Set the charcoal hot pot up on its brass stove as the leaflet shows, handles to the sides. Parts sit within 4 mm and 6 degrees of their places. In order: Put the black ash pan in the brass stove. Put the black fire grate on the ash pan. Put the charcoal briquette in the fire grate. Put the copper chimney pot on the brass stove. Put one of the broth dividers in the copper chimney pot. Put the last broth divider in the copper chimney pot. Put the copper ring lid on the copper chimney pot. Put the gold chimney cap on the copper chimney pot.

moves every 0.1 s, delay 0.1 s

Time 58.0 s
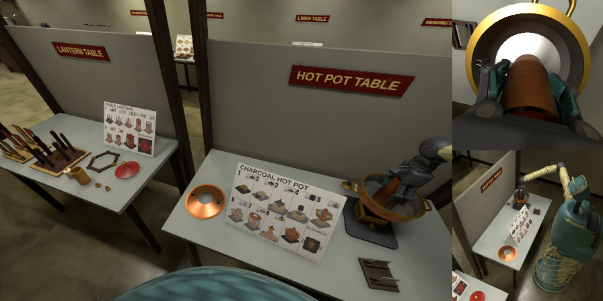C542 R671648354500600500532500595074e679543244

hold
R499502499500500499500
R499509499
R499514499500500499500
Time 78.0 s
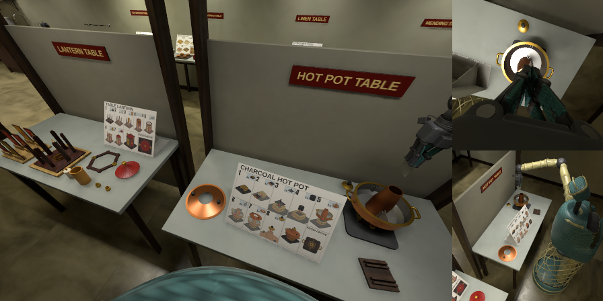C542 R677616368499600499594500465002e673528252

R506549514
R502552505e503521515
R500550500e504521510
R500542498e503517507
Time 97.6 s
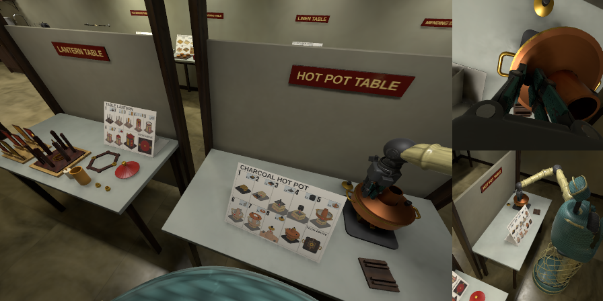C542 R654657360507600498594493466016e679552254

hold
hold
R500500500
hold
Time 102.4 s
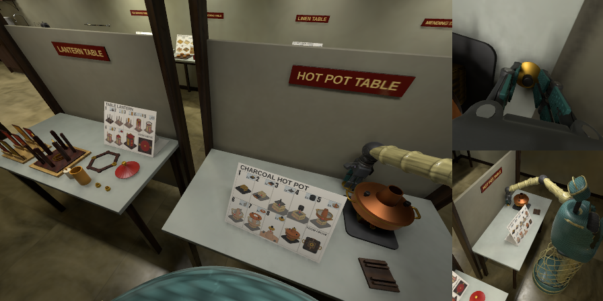C542 R671690399500600501534499594035e664579291

R499499500
hold
hold
hold
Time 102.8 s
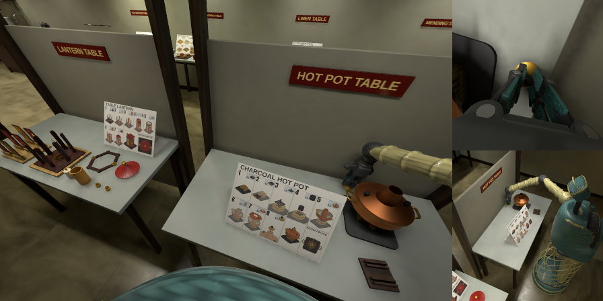C542 R671690399500600501534499594016e664579291

hold
hold
hold
R499485500e503495496
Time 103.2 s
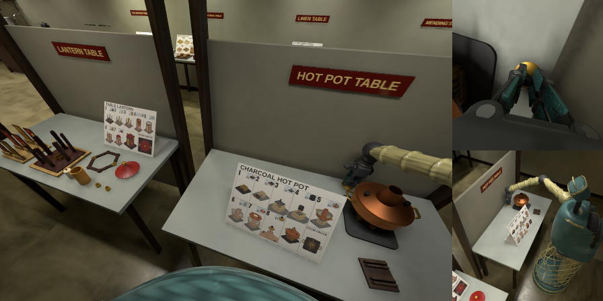C542 R671690399500600501534499594016e664579291

R499470500e506487492
R499456499
R499449496
R500446494e508473485
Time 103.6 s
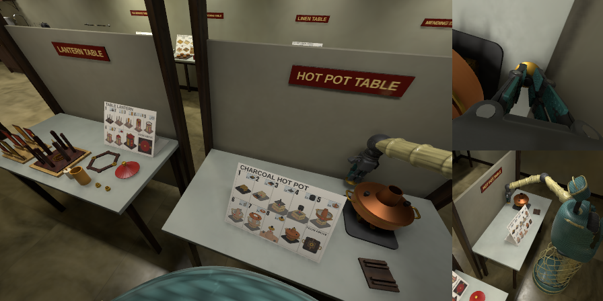C542 R671673398500600501534499594016e667570286

R499446491e509476481
R500447487e509475480
R500447484e509475478
R499450478e511479473
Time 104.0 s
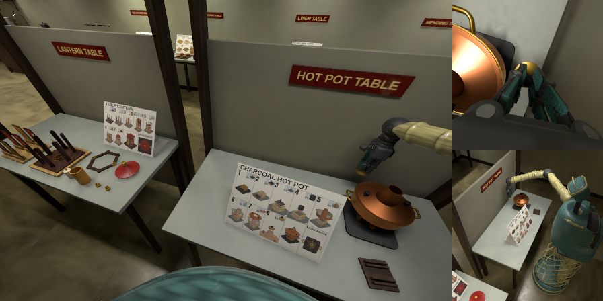C542 R671650393500600501534499594016e671559276

R499453473e512481468
R500458466e513484463
R500463460e514488458
R499470455e514492455
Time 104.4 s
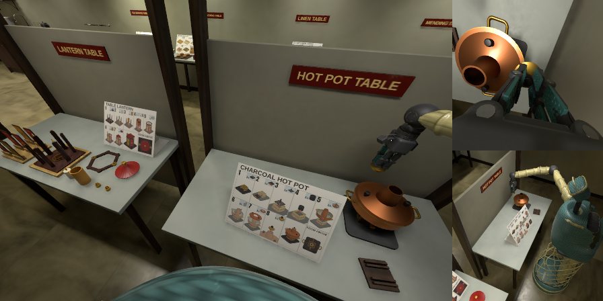C542 R671631378501600501534499594016e677552259

R499476453e513496453
R499485452e512503453
R500495455
R500509469
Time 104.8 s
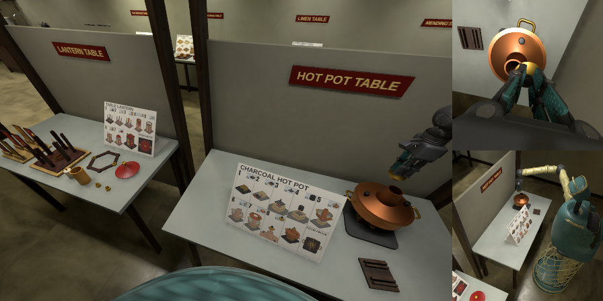C542 R671625358500600501534499594016e683552238

R499518484
R498514495
R499505499499500500500
R499499499
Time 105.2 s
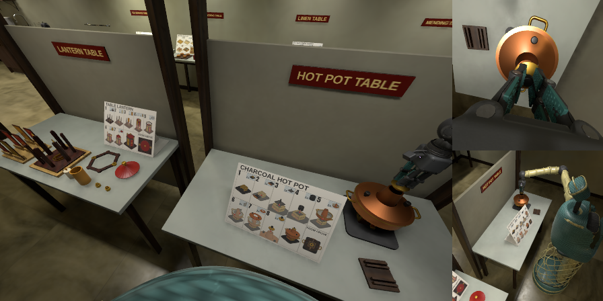C542 R671630354500600500534500594016e683554235

hold
hold
hold
hold
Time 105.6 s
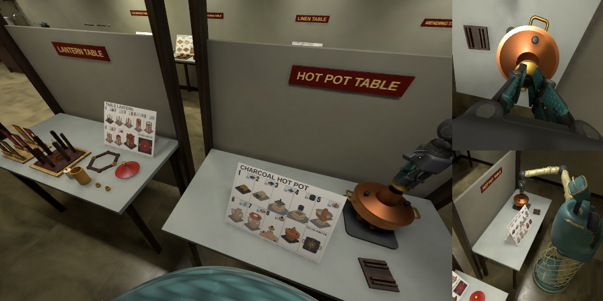C542 R671630354500600500534500594016e683554235

hold
hold
hold
hold
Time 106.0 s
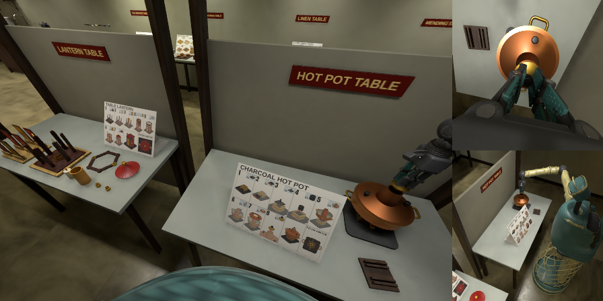C542 R671630354500600500534500594016e683554235

R499505500
R499511500
R499512500
R500510500
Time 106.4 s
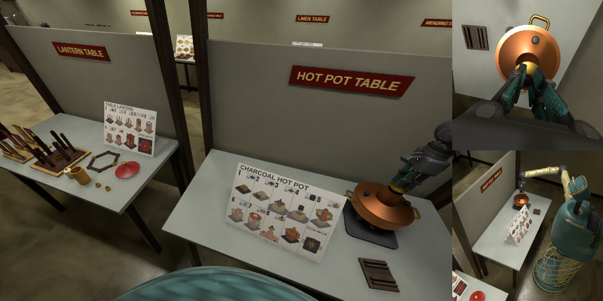C542 R671634354500600500534500594016e683555236

R499508500501500500500
R499506500
R499503500
hold
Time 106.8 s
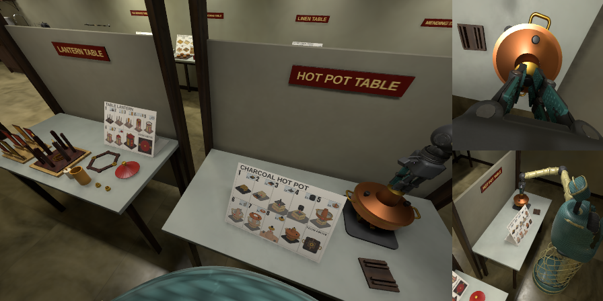C542 R671637354500600501534499594016e684556236

hold
hold
R499499500500500500518
hold
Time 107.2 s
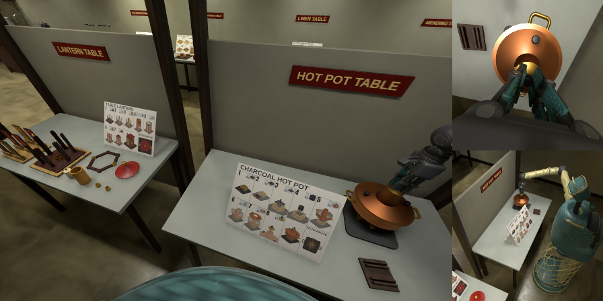C542 R671637354500600501534499594016e684556236

hold
hold
hold
hold
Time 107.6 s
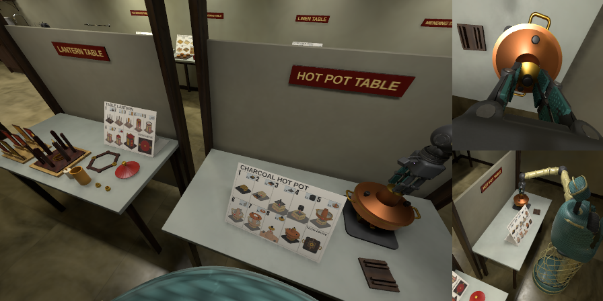C542 R671637354500600501534499594034e684556236

R499489500e500500499
R499476499e500497496
R495467496e500494493
R490463491500500500540e500493490
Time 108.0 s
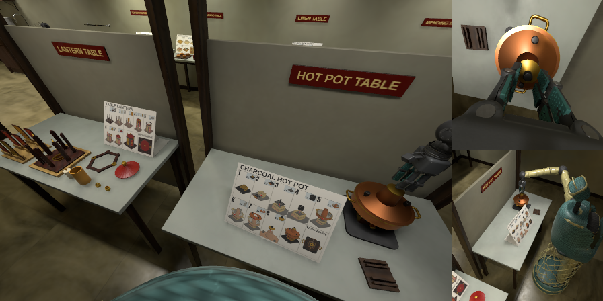C542 R670628353500600501534499594034e683554234

R481469482499500500540e501495484
R472478474499500500540e502499478
R468489470500500500540e503505475
R467497469499500500531
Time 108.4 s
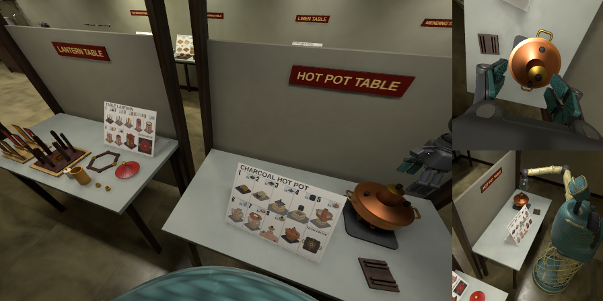C542 R660618343500600501534499594091e685555225

R473499475499500500500
R480500483
R489500491
R496500497
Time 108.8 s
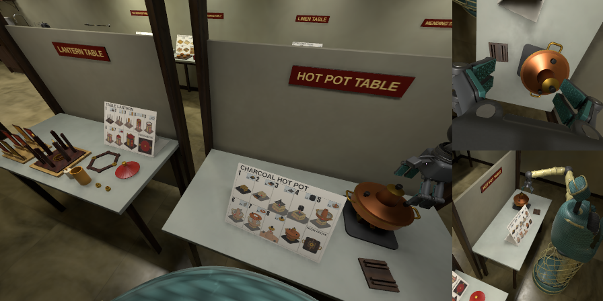C542 R652618335501600501534499594112e685556219

hold
hold
hold
hold
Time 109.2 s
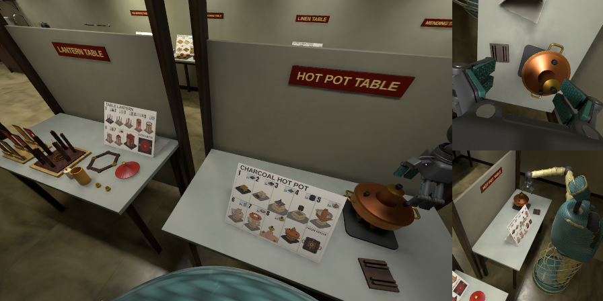C542 R651618335500600500534500594112e685556219

hold
hold
hold
hold
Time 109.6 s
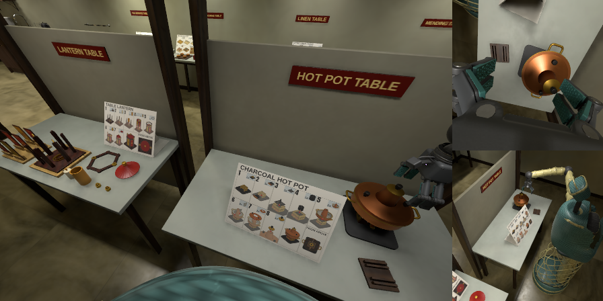C542 R651618335500600500534500594112e685556219

hold
hold
hold
hold
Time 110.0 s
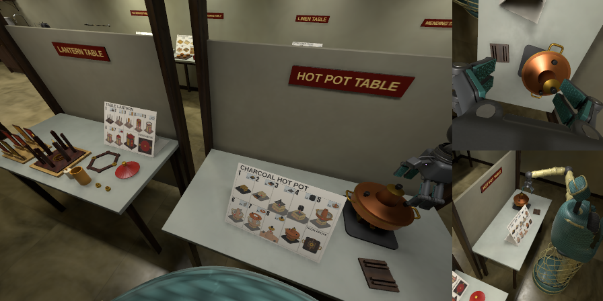C542 R651618335500600500534500594112e685556219

hold
hold
hold
hold
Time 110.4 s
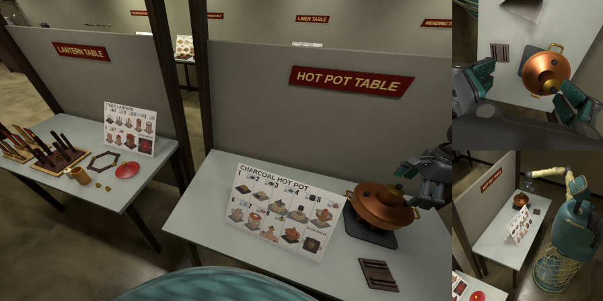C542 R651618335500600500534500594112e685556219

done
